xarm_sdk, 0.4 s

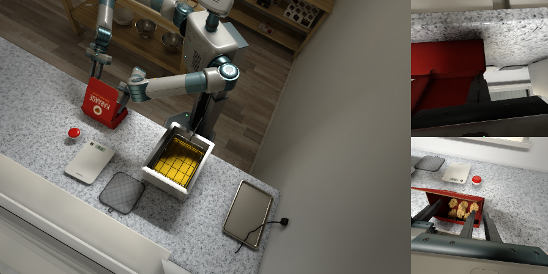R 646 -201 177, 51 43 -74, 61 -79 -4, 25. L 586 -12 90, 74 54 -41, -61 79 -6, 1. Base. Camera 678 741 1214, -38 -30 -87, -85 49 20
right.set_servo_cartesian([646.1, -201.2, 177.1, -177.3, -41.9, 36.1])
right.set_gripper_position(166)
left.set_servo_cartesian([586.0, -12.4, 90.2, -172.1, 65.3, -135.2])
left.set_gripper_position(7)
base.move(0.0, 0.0, 0.0)

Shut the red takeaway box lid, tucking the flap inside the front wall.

right.set_servo_cartesian([648.8, -200.1, 230.9, -181.3, -29.0, 62.1])
right.set_gripper_position(245)
left.set_servo_cartesian([586.3, -12.2, 89.5, -172.1, 65.0, -135.2])
left.set_gripper_position(3)
